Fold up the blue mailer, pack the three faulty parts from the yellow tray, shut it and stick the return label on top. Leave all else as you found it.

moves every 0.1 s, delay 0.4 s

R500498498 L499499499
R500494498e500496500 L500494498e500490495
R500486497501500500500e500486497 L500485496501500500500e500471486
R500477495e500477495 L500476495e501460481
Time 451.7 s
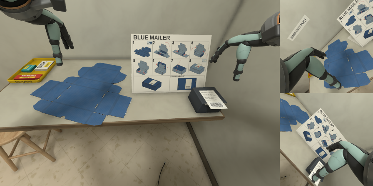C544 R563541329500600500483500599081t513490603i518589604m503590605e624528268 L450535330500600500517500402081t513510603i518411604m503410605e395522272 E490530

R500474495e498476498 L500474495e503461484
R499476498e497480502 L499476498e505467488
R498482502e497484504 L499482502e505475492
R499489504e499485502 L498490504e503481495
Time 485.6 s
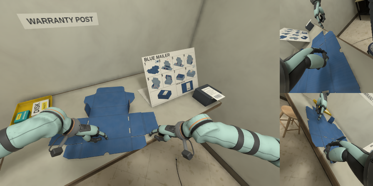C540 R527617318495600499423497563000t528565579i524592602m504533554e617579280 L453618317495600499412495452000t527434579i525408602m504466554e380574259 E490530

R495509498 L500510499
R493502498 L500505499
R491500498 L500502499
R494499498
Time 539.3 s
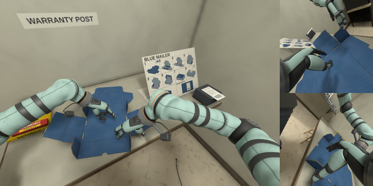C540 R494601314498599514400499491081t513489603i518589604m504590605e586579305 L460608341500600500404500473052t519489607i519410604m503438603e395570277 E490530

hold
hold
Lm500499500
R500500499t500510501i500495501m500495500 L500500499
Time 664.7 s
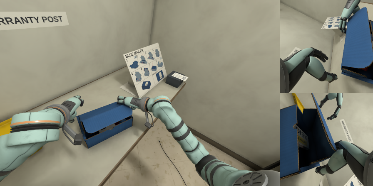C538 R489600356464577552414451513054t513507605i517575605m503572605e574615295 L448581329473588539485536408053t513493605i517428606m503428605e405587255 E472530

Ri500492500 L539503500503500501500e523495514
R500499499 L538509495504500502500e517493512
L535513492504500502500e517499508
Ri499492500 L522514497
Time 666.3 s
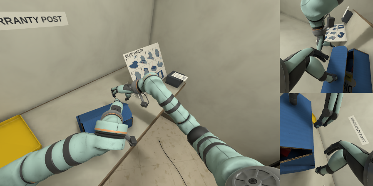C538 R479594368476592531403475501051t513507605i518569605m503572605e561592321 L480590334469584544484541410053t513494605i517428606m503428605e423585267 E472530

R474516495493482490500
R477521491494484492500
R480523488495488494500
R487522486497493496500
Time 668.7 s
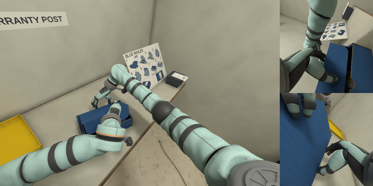C538 R458612365498600503412500452053t512507605i518572605m503572605e528577326 L476597340466580549482545413054t514495604i518429606m503429605e420584267 E472530

Rt502500499 L502509497508500505500t500497500i500501500m500499499
L501507497506501504500t501498500
L500505498504501503500t501499500i500500501m500498500
Rt502499500 L500503499
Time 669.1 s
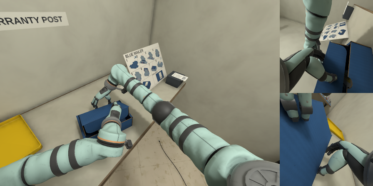C538 R458612365498600503412500452053t512507605i518572605m503572605e528577326 L477599339461574555480551417051t513493604i518429605m504431605e421586266 E472530

L500500499501500500500t500499500
Lt500499500i500500499
Li500500499
L499499499497500498500
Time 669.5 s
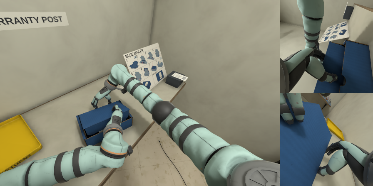C538 R458612365498600503412500452053t512507604i518572605m503572605e528577326 L477602339458569560477555420053t513494604i518428606m503429605e421587265 E472530

L495495490482500488500t500499500i500500501e493499498
Rt502499501 L492492481469500478500t500501500i500500501e490500495
L495495483477500484500t499502500i500501501m500498500
L500501490492500494500t500503500i500502501m500497500
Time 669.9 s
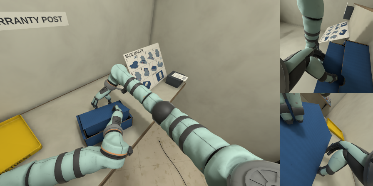C538 R458612365498600503412500452053t512507604i518572605m503572605e528577326 L477602338459570558478554419054t514494604i517428605m503429605e421587264 E472530

L502507495t500503500i500502501m500496500
L503509496t500506500i500499501m500493500
Rt501501500 L502510496t499510500i501495500m500489500
L502511496i501492499
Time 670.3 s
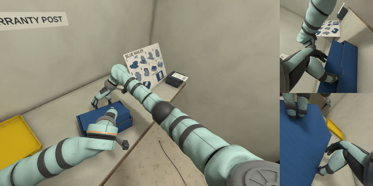C538 R458612365498600503412500452054t513506605i518572605m503572605e529577326 L476602332477591533487531406059t514496604i517422606m503427605e419588263 E472530

L502511496i502491498
L501510498i502493498
Rt500501499 L501509499
L500508499
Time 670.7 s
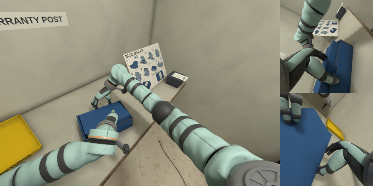C538 R458612365498600503412500452054t513506605i518572605m503572605e529577326 L477607331477591534487531406078t513506604i517414605m503416605e419591261 E472530

L500505499
L500502499i500501500
L500498499i500502500
L500494499
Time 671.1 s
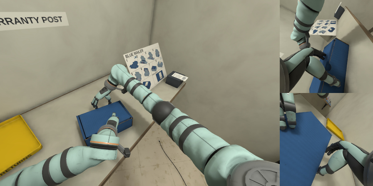C538 R458612365498600503412500452053t513507604i518572605m503572605e528577326 L477611330477591534487532406081t513507604i518410604m503415605e419593260 E472530

L500486499i500502501e498493505
Rt500500501 L500480499i499502501
L500486499i499504501
L500494498
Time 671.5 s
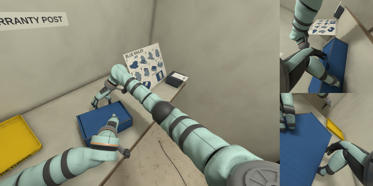C538 R458612365498600503412500452053t513507604i518572605m503572605e528577326 L477611330477591534487531406081t513506604i518411604m503415605e419593260 E472530

hold
L500498499
R500494498t500499500i500501500m500501500 L500496499t500496500i500504500m500503500
R501475498 L497481499500501500500t500491500i500509500m500508500
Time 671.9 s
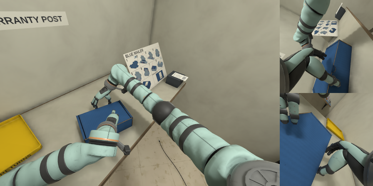C538 R458612365498600503412500452053t513506605i518572605m503572605e529577326 L477606330477591533487531406079t513506604i518415605m503415605e419591261 E472530

R504456499500501501500 L492467498499502500500t500487500i500513500m500512500
R513456503500504503500 L482469497498505500500t500488500i500513500m500512500e482483501
R523467507500508504500 L473478496497507499500t500488500i500513500m500512500e470483494
R535481512500512506500 L463489496495509499500t500487500i500512500m500512500
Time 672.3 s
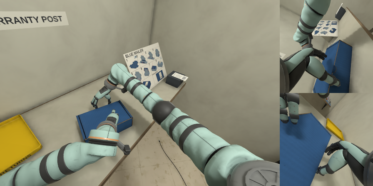C538 R459607365498600503412500452054t513506605i518572605m503573605e529575326 L476602330477591533487531406071t513503604i517419605m503418605e419590262 E472530

R545491517500516509500 L455496496494511499500t500495500i500505500m500510500
R550497518501517510500 L453499495494511499500t500496500i500504500m500505500
R552499518501518510500 L452500494494511499500t500497500m500503500
R553500519500518510500 L452500495494512499500
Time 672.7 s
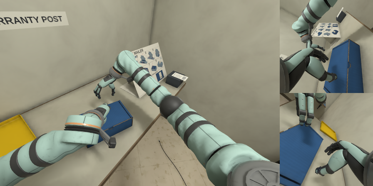C538 R471592370490599505406492466055t512506605i518573605m503573605e541574330 L462593329482594530475525406038t513486605i517437605m503435605e407583259 E472530

R552500519500518510500e537518485 L451500495493512499500t500497500i500502500m500502500
R552500519501518510500 L451500495493511499500t500489498i500508499m500505499
R552501519501518510500 L451501495494511499500t500498500i500501500m500501500
R552501519500519510500 L452501495494512499500t500501500i500499500m500499500
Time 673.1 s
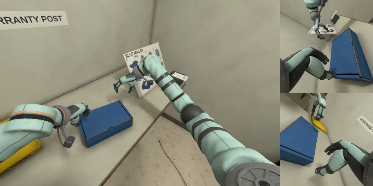C538 R491592378478597509403479489055t512506605i518573605m503573605e563583326 L444593327488596525461518410032t513484605i517439605m503439605e390578245 E472530

R551500519501518510500 L452500496494512499500e493494490
R552500519501518509500 L452500495494512499500e496495495
R551500518501519509500 L452501495493512499500i500499500e498493500
R551500518501519510500 L452501495493512499500
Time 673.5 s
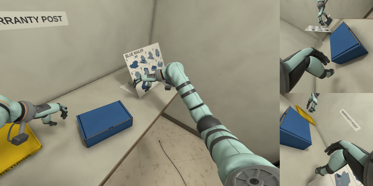C538 R514593387466592518408464516055t512506605i518573605m503573605e579590318 L422594325494598517446511417025t513479604i517442605m503441605e382573235 E472530

R551500519501518510500 L453501495494512500500
R551500519501518510500e505507491 L453500495494512500500
R547500517501517509500e502506494 L456500496494511500500
R527500510500511505500 L473500497496507500500
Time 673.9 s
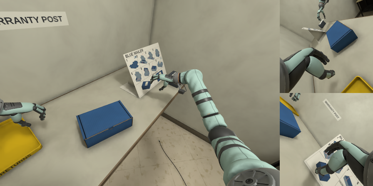C538 R537593396459586530423450540055t512506605i518573605m503573605e587594310 L401595323499600507431504427030t513482604i517440605m503439605e380570234 E472530

R508500503
R500499499
hold
hold
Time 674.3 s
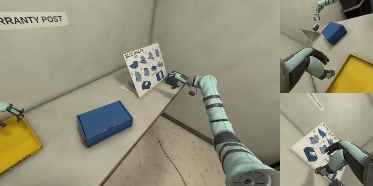C538 R555593404457581540441441555055t512506605i518573605m503573605e590596307 L383596322501600500421501439030t513482604i517440605m503439605e382565241 E472530

hold
R498498499
hold
hold
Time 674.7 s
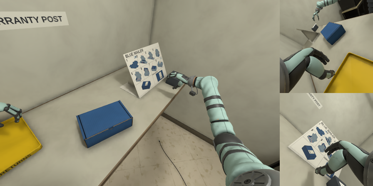C538 R556594404457581540441441556055t512506605i518573605m503573605e590596307 L383596322500600500421500439030t513482604i517440605m503439605e382565241 E472530

hold
B500497501
B499490502
B498479504
B497467507
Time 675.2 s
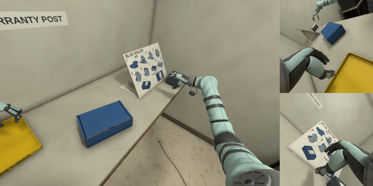C538 R555594404457581540441441556055t512506605i518573605m503573605e590596307 L383596322500600500421500439030t513482604i517440605m503439605e382565241 E472530

B496457509
R505501501500500501500 B495449510
B494443511
B494438512
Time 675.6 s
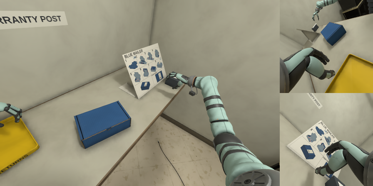C538 R556593404458581540441442555055t512506605i518573605m503573605e592596308 L384596322501600500421500439030t513482604i517440605m503439605e385565242 E472530

B494436513
B494437513
B495439512
B495443511
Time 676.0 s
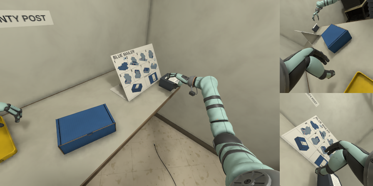C538 R555593404457581540441441555055t512506605i518573605m503573605e587596305 L383596322500600500421500439030t513482604i517440605m503439605e380565240 E472530

B495449510
B496457509
B497466507
B498477505
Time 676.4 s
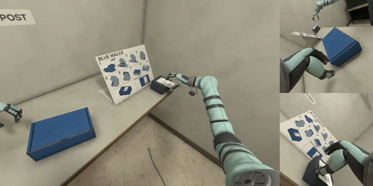C538 R555594404457581540441441556055t512506605i518573605m503573605e589596306 L383596322500600500421499439030t513482604i517440605m503439605e382565241 E472530

B499489502
hold
hold
hold
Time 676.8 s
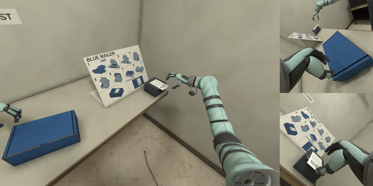C539 R554594404457581540441441556055t512506605i518573605m503573605e588596306 L382596321500600500421499439030t513482604i517440605m503439605e381565240 E472530

hold
hold
hold
hold
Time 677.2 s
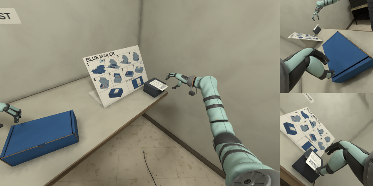C538 R555593404457581540441441555055t512506605i518573605m503573605e590596307 L384596322500600500421500439030t513482604i517440605m503439605e383565241 E472530

hold
R496497496 L499499497
R494497494 L498499496
R496497496
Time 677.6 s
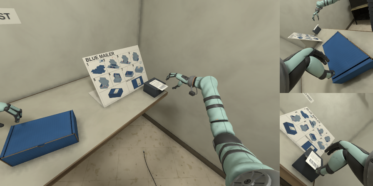C538 R555594404457581540441441556055t512506605i518573605m503573605e589596307 L383596322500600500421500439030t513482604i517440605m503439605e382565241 E472530

hold
hold
hold
hold
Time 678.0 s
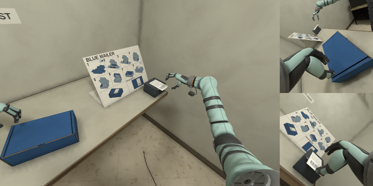C538 R553593403457581540441441556055t512506605i518573605m503573605e590597306 L383596321500600500421500439030t513482604i517440605m503439605e382565240 E472530

R500498498
R501498498
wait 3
Re509493500
R500497499e526479497
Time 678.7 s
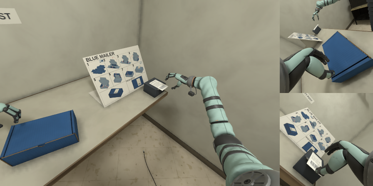C538 R554593403457581540441441556055t512506605i518573605m503573605e590597306 L383596321500600500421500439030t513482604i517440605m503439605e382565240 E472530

Re533468496
R500498498e531463497
Re525461499
Re518462501 L500499498
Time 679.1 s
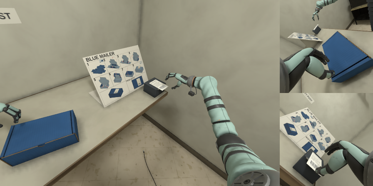C538 R554593403457581540441441556055t512506605i518573605m503573605e596593305 L383596321500600500421500439030t513482604i517440605m503439605e382565240 E472530

Re512464503
Re508467503
Re504471505
R501498498e501480504
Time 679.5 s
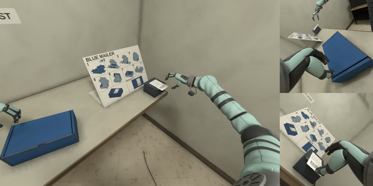C538 R553593403457581540441441556055t512506605i518573605m503573605e608576304 L383596321500600500421500439030t513482604i517440605m503439605e382565240 E472530

hold
hold
hold
hold
